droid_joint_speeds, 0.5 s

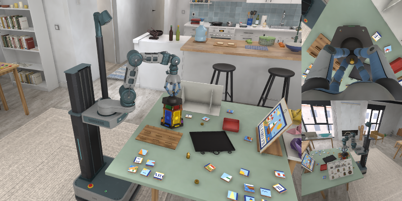R joints -12 -25 6 99 -2 76 37, 499 247 1059, 0 1 -100, 100 2 0, 25, tips 0 -21 156, 22 0 157, 0 23 157, -22 0 157. Torso joints 588. Base. Camera 950 -1282 1801, -34 82 -45, 92 38 0

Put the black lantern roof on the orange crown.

[0.04, 0.02, 0.04, 0.01, -0.02, -0.04, -0.05, 0.93, 0.000, 0.000, 0.000, 0.000, 0.000, 0.000, 0.000, 0.000, 0.000, 0.000, 0.000, 0.000, 0.000, 0.000, 0.000, 0.000]
